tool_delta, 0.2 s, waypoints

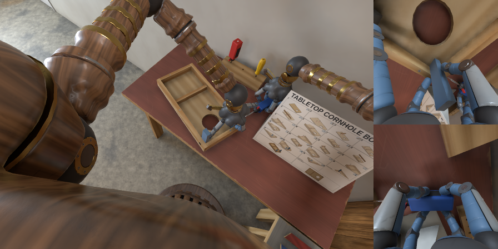R 441 834 546, -4 100 3, 97 4 -25, 50, tips 0 -34 176, 31 -5 175, -5 35 176, -38 5 178. L 231 800 413, 20 97 13, -53 0 85, 43, tips 0 31 179, 146 0 158, 0 -31 179, -141 0 162. Base. Camera 876, 0 90 44, 100 0 0

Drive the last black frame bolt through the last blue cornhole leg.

R500500499500500500485t497521489i473525483m518465478r535476479 L496501500500500500501t500500500i500500501m500500500r497500497 B500500500
